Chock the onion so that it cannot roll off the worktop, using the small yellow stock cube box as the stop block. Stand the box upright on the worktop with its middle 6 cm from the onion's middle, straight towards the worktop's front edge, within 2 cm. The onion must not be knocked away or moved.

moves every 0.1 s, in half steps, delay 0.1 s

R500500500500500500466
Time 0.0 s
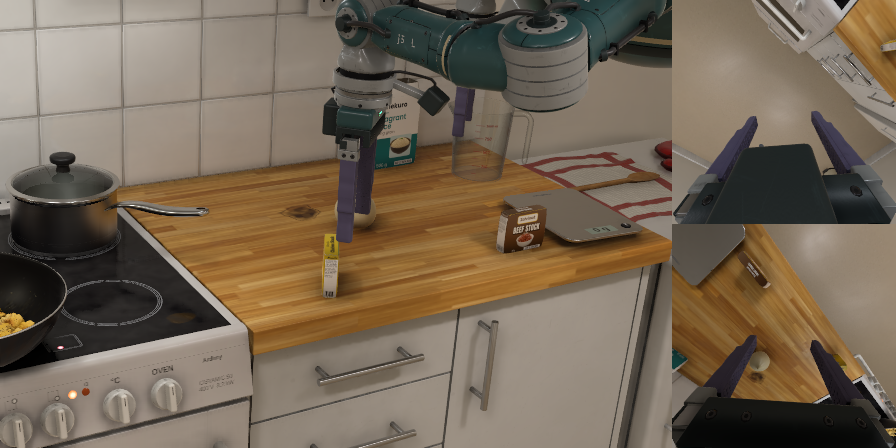C523 R561636678500600500475500403080e609579706 L515627549500600500525500597080e555566511

R490502492500508500500
R475504481500520500500
R452508465498536501500
R433512452498550501500
R419514439498560501500e420538444
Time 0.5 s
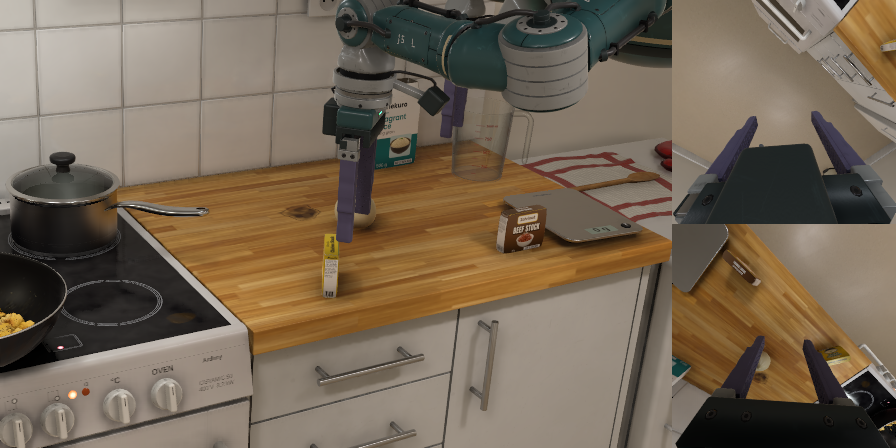C523 R555637674500600500460499408052e604583703 L515627549500600500525500597080e555566511

R414514436499566503500e415526440
R413514438499570503500e421520435
R420516444499570503500e432518430
R417520441499568503500e435514424
R411526435499568503500e433506415
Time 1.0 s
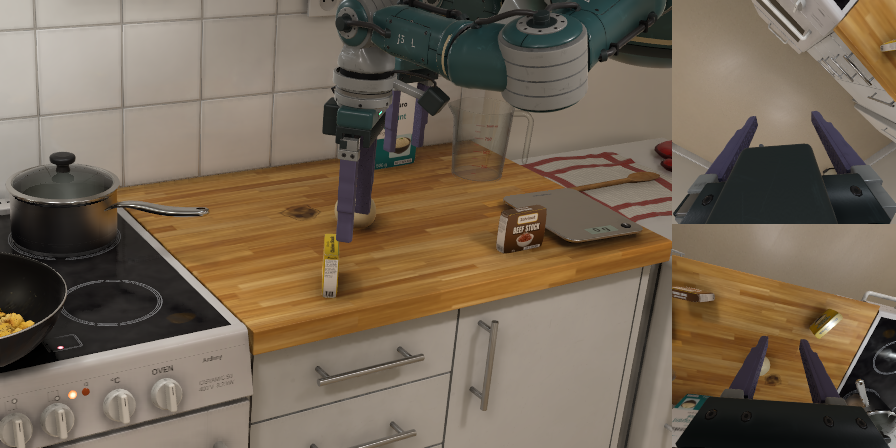C523 R535641660499600499418499443046e585590688 L515627549500600500525500597080e555566511

R407530433498566504500e433496408
R412532437498564504500e439484406
R427530448501554504500e451478419
R444524461501542504500
R465516478501526504500
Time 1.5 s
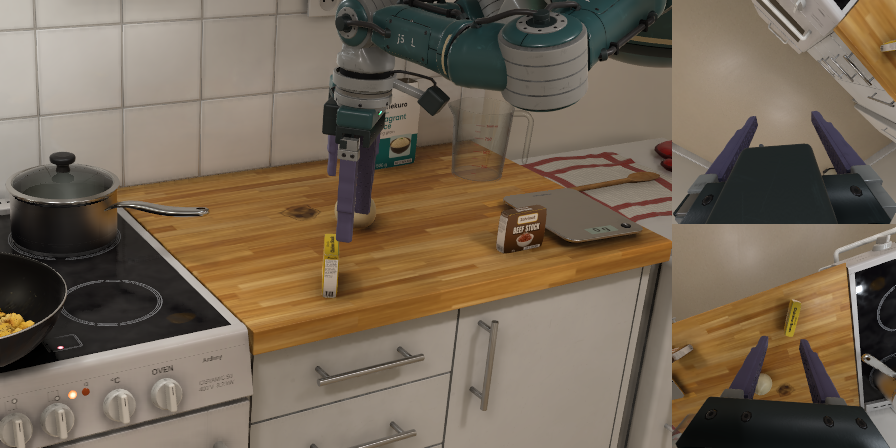C523 R515647645498600500401498490046e570588667 L515627549500600500525500597080e555566511

hold
hold
hold
hold
R500506500 L500506500
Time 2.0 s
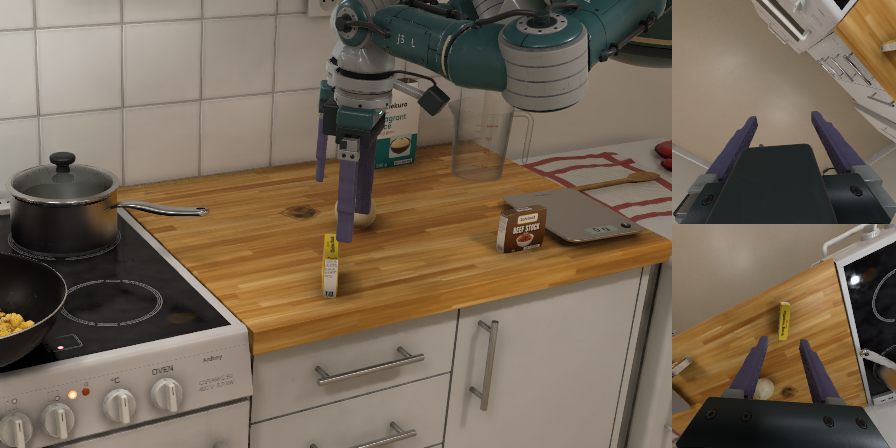C523 R512649643496600500400496498046e567586662 L515627549500600500525500597080e555566511

R500518500e499518498 L500518500e500518500
R500536500e499536498 L500538500e500536500
R500552500e499548498 L500552500e500550500
R500556500e501548497 L500556500e500550500
R500552500e501546497 L500550500e500548500
